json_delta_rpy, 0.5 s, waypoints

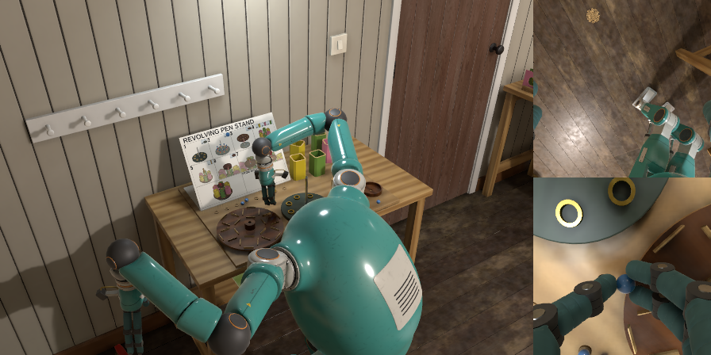R 420 -236 857, -12 -5 -99, -41 91 0, 7, tips 0 -12 145, 12 11 146, -12 13 146. L 262 548 1009, 0 0 -100, 61 -79 0, 126, tips 0 75 145, 12 -74 147, -12 -74 147. Base. Camera -521 1034 1998, 50 -67 -55, -81 -59 -3

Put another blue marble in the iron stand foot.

{"right": {"position": {"x": -66.2, "y": -28.6, "z": -9.2}, "rotation": {"roll": -0.7, "pitch": 2.4, "yaw": 2.5}, "grip": 0.00, "thumb": {"thumb_x": 0.0, "thumb_y": 3.3, "thumb_z": -1.2}, "index": {"index_x": 0.0, "index_y": -1.6, "index_z": -1.2}, "middle": {"middle_x": 0.0, "middle_y": -1.9, "middle_z": -0.7}}, "left": {"position": {"x": -0.1, "y": 0.0, "z": 0.1}, "rotation": {"roll": 0.1, "pitch": 0.0, "yaw": 0.0}}}
